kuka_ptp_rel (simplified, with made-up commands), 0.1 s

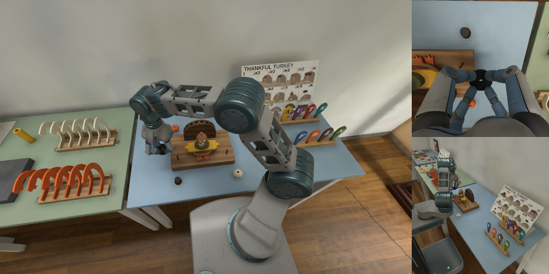R joints 44 -103 36 78 1 64 13, 418 287 138, 2 2 -100, 70 71 3, 32, tips 0 -25 156, 27 0 156, 0 26 156, -25 0 156. Torso joints 580. Base. Head -7 54. Camera 13 154 743, 58 -8 -81, -13 -99 0

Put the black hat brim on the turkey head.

PTP_REL {A1 1.75, A2 -0.45, A3 -3.08, A4 1.63, A5 -0.01, A6 1.43, A7 -1.30}
GRIP(17.7)
SET_thumb({thumb_x 0.0, thumb_y 1.0, thumb_z -0.1})
SET_index({index_x -1.0, index_y 0.0, index_z -1.0})
SET_middle({middle_x 0.0, middle_y -1.0, middle_z -1.0})
SET_ring({ring_x 2.0, ring_y 0.0, ring_z -1.0})
